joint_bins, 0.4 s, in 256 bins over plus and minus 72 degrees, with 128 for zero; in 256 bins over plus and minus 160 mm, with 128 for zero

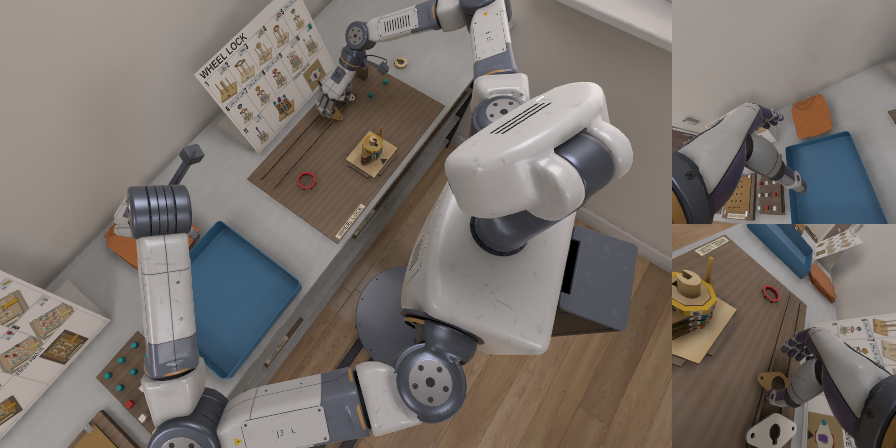R joints 78 76 -108 83 135 -47 -89, 482 -437 920, 6 -1 -100, 38 92 1, 65, tips 15 7 124, 21 87 125, 4 86 125, -13 87 122, -28 88 109. L joints 87 37 -61 104 60 -99 57, 586 145 1243, 0 0 -100, -100 0 0, 96, tips 15 12 123, 21 -106 124, 4 -106 125, -13 -107 122, -28 -104 102. Torso joints 800. Base. Camera 185 232 1880, 15 -30 -94, -93 -37 -3

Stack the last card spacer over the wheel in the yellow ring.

125 117 126 109 139 120 110 172 128 128 128 128 128 128 128 128 128 128 128 128 128 128 128 128 128 128 128 128 128 128 255 128 128 128 128 128 128 128 128 128 128 128 128 128 128 128 128 128 128 128
